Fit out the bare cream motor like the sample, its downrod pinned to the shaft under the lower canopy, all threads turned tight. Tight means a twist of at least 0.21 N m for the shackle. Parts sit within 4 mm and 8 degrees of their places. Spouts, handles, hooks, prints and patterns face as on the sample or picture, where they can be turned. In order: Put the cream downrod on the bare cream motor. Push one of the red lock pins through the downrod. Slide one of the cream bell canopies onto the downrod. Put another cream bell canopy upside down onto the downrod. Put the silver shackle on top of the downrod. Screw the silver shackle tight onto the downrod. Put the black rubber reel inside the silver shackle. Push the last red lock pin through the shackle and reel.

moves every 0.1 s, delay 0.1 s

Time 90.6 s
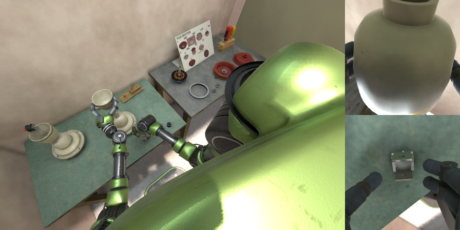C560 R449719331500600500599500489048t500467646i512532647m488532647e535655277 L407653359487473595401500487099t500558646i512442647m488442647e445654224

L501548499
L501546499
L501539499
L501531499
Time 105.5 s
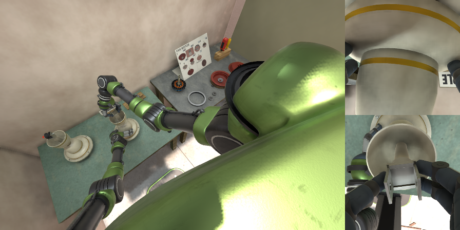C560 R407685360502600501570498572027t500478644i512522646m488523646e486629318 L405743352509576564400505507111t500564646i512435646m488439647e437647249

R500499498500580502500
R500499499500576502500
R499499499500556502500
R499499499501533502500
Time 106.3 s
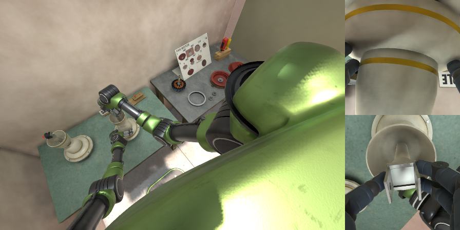C560 R407685360500600500595500469027t500478644i512522646m488523646e494640305 L405743352509576564400505508110t500564646i512434646m488440648e437647249

R501499500500499500500t500509498i500492498m500491498
R501499500499498500500t500503499i500497499m500497499
R501499500499496500500t500499500i500501500m500501500
R500499500500491500500t500498500i500502500m500502500
R500499500500479500500t500497500i500503500m500504500
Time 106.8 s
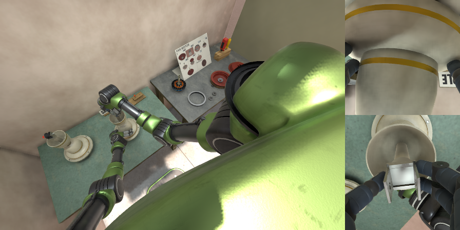C560 R407685360500600500596500471030t500476645i512523646m488524646e494640306 L405743352509576564400505508110t500564646i512434646m488440648e437646249

R501499500500464499500t500496500i500504500m500504500
R501500500500447499500t500492500i500507500m500507500
R500500500500434500500i500507500
R499500500499426501500
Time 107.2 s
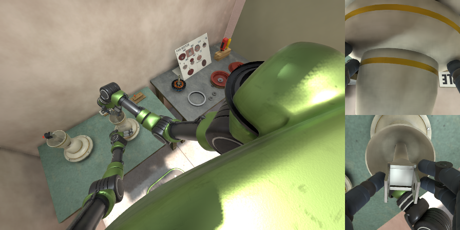C560 R407685360502600500600498508042t500470645i512529646m488530647e492637310 L405743352509576564400505508110t500564646i512434646m488440648e437646249

R499498501499422501500
R499498501499421501500
R499498500499424501500t500504500i500496500m500496500
R499498499498439501500t500511500i500488500m500488500
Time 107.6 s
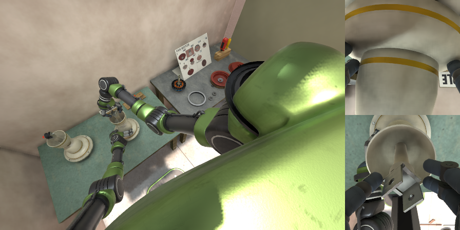C560 R407686360502600501571498571048t500467645i512532646m488532647e486629317 L405743352509577564400505508110t500564646i512434646m488440648e437646249

R500498498498458501500
R501498498498481500500t500503500i500497500m500497500
R501499499499501500500t500506498i500497499m500495498
R501499500500524500500t500511496i500494498m500491497
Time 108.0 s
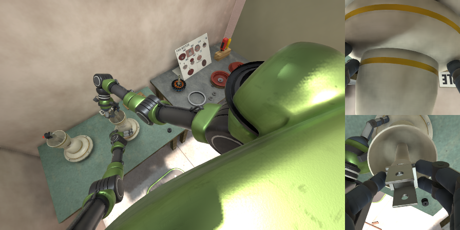C560 R407685360500600500524500597032t500475645i512524647m488525647e478618323 L405743352509576564400505508110t500564646i512434646m488440648e437647249

R501500500501544500500t500512496i500492497m500490497
R501499500500561500500t500512496i500490497m500488497
R501499499500571500500
R501499499500576501500i500491498
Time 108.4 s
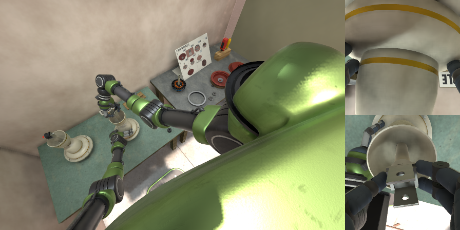C560 R407685360501600501555498583029t500477644i512522646m488524646e483625320 L405743352509576564400505508110t500564646i512434646m488440648e437647249

R501499498500578501500
R501499498500579502500
R500499498500576502500t500509498i500493499m500491498
R499499499501555502500t500503499i500498499m500497499
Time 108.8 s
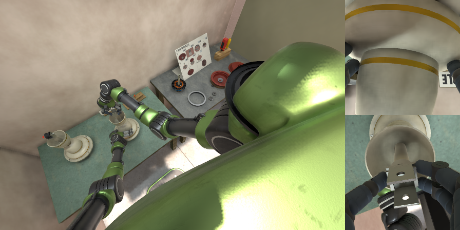C560 R407686360502600500600498507029t500477644i512522646m488524647e493638309 L405743352509576564400505508110t500564646i512434646m488440648e437647249

Rt500499500i500501500m500501500
R499499500501510501500t500498500i500502500m500502500
R500499500500496500500t500497500i500503500m500503500
R501499500500480500500t500496500i500504500m500504500
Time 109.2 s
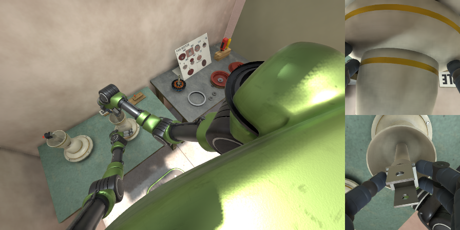C560 R407685360500600500596500472033t500475644i512524646m488526647e494640306 L405743352509576564400505508110t500564646i512434646m488440648e437646249

R501499500500464500500t500493501i500507500m500506500
R501500500500447500500i500506500
R500500500500434500500i500505500
R500500500499426500500t500498500
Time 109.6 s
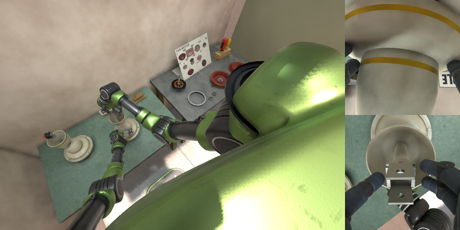C560 R407685360501600500600499500044t500469645i512530646m488531647e493638309 L405743352509576564400505508110t500564646i512434646m488440648e437646249

R499499500499422501500
R499498500499420501500
R499498499498423501500t500504500i500496500m500495500
R500497499498438501500t500512500i500488500m500488500
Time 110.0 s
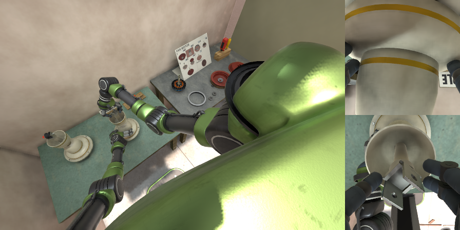C560 R407686360502600502562498578048t500467645i512532646m488532647e483625320 L405743352509577564400505508110t500564646i512434646m488440648e437647249

R500498498498458501500t500503500i500498500m500497500
R501498498499481501500t500502500i500498500m500497500
R501499499500501500500t500504500i500495500m500495499
R501500500500525500500t500505500i500495500m500494500
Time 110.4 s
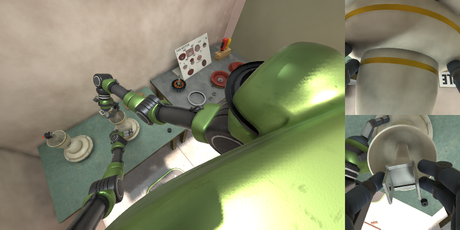C560 R407685360500600500523500597036t500473645i512527646m488526647e478618323 L405743352509576564400505508110t500564646i512434646m488440648e437647249

R501500500500545500500t500505500i500495500
R501500500500562500500t500503499i500499499m500497499
R502500499500571500500t500508497i500495498m500492497
R501500499500577501500t500513495i500492497m500488496
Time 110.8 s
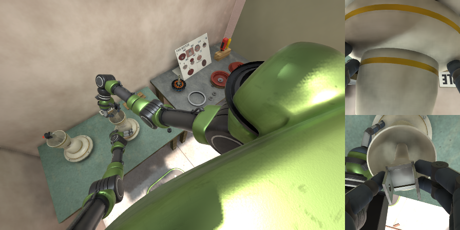C560 R407685360501600501555499584030t500476646i512522646m488524647e483625320 L405743352509576564400505508110t500564646i512434646m488440648e437647249

R501500498500579501500i500491497
R500499498500580502500t500513496m500487496
R500499498500576502500t500512496
R499499499500556502500
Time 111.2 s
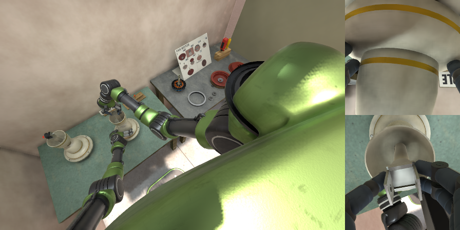C560 R407686360502600500598498517027t500478644i512522646m488523647e492636311 L405743352509576564400505508110t500564646i512434646m488440648e437647249

R498499500500533502500
hold
R500499500
hold
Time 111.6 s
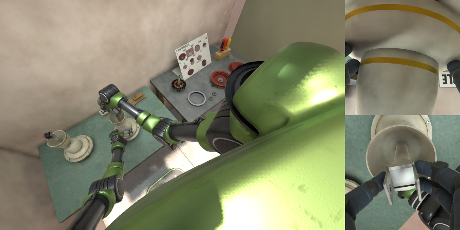C560 R407686360500600499595499470027t500478644i512522646m488523647e494640306 L405743352509576564400505508110t500564646i512434646m488440648e437646249

hold
Rt500509497i500493498m500490497
R501499500501498500500t500503499i500498499m500497499
R501499500501495500500t500499500i500501500m500501500
R501499500500490500500t500498500i500502500m500502500
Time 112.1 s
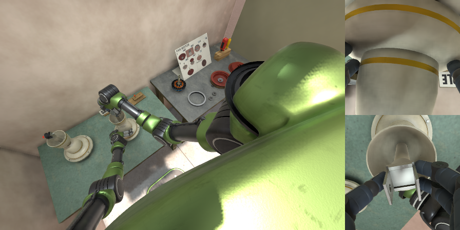C560 R407686360500600499595500469028t500477644i512522646m488523647e494640306 L405743352509576564400505508110t500564646i512434646m488440648e437647249

R501499500500476500500t500497500i500503500m500503500
R501499500500460500500t500496500i500504500m500504500
R501500500500443500500t500493500i500508500m500507500
R500500500499431500500t500493501i500507501
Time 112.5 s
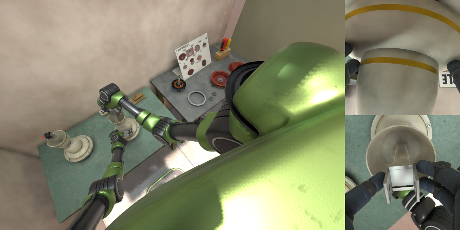C560 R407685360501600500599499488035t500474645i512525646m488527647e494639308 L405743352509576564400505508110t500564646i512434646m488440648e437646249

R500500500499424500500
R499498500499421501500
R499498500499420501500
R499498500498423501500t500504500i500496500m500495500
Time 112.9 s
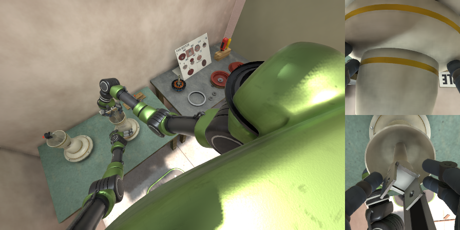C560 R407686360502600501581498559048t500467646i512531647m488532647e488631316 L405743352509577564400505508110t500564646i512434646m488440648e437646249

R500498499498439501500t500512500i500489500m500488500
R500498498498458501500t500504499i500497499m500497499
R501498498499482501500t500502500i500498500m500498500
R501499499500501500500t500502500i500499500m500498500
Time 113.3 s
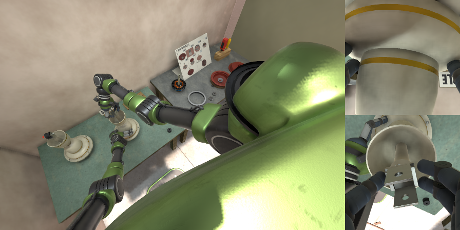C560 R407686360500600500521499598035t500474645i512525646m488526647e477617324 L405743352509576564400506508110t500564646i512434646m488440648e437647249

R501499500500527500500t500508498i500494499m500493499
R501500500500549500500t500513496i500490497m500489497
R502500500500566500500t500514495i500489497m500488496
R502500499500574500500
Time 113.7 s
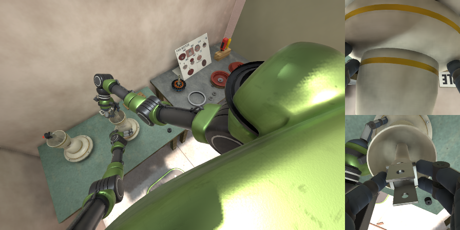C560 R407686360501600501546499589029t500477645i512523646m488524646e483625320 L405743352509576564400506508110t500564646i512434646m488440648e437647249

R501499499500578501500
R501499498500579501500
R500499498500580502500
R500499498500576502500t500509498i500493499m500491498
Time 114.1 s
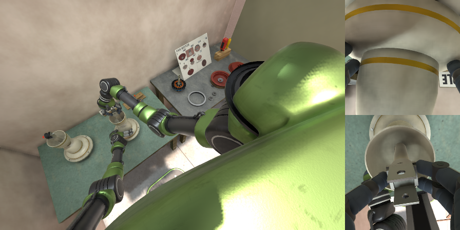C560 R407686360502600500593498538029t500477644i512523646m488524646e490634313 L405743352509576564400505508110t500564646i512434646m488440648e437646249

R499499498500555502500t500503499i500498499m500497499
Rt500499500i500501500m500501500
R499499499500510501500t500498500i500502500m500502500
R500499500501496500500t500497500i500503500m500503500
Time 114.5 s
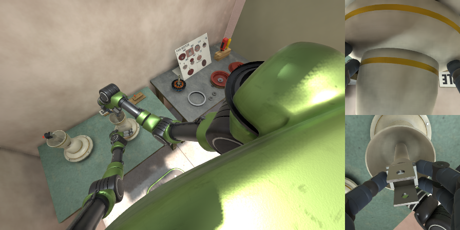C560 R407686360500600499596499472032t500476645i512524646m488526647e494640306 L405743352509576564400505508110t500564646i512434646m488440648e437646249

R501499500501480500500t500496500i500504500m500504500
R501500500500464500500t500493500i500507500m500506500
R501500500500446500500i500506500
R500500500499434500500t500496501
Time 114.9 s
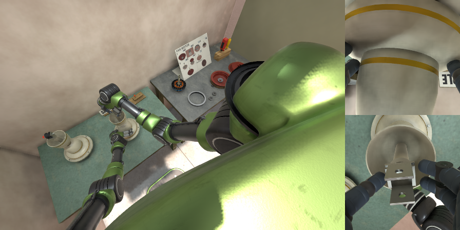C560 R407685360501600500599499486040t500471645i512528646m488529647e494639307 L405743352509576564400505508110t500564646i512434646m488440648e437646249

R500499500499426501500t500498501
R499499501499422501500i500501500
R499498500499420501500t500499500
R499498500499423501500t500504500i500496500m500496500
